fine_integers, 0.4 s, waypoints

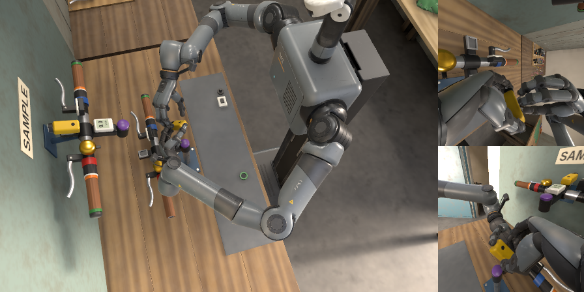R 493 -33 1188, -22 49 -85, 82 56 11, 44, tips 17 17 123, 26 77 124, 6 77 124, -13 40 66. L 493 -15 1157, -63 -76 14, -46 51 73, 75, tips 17 -1 124, 28 -93 125, 6 -93 125, -13 -42 56. Base. Camera 521 539 2210, -13 -39 -91, -97 25 3
49332,-3267,118849,-11997,-23742,-4799,4421,1660,1657,12325,2631,7722,12433,560,7735,12433,-1312,4034,6642,49347,-1467,115699,10764,-9460,459,7523,1652,-126,12379,2779,-9293,12463,560,-9305,12487,-1349,-4204,5637,0,0,0

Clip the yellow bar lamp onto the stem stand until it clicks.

48646,-2038,116848,-11999,-23737,-4808,4436,1665,1626,12327,2594,7731,12430,560,7740,12429,-1322,4033,6652,49336,-1461,115715,10764,-9459,461,6095,1899,-2814,12277,2677,-7779,12491,560,-8003,12392,-1336,-4208,5629,-1,0,0
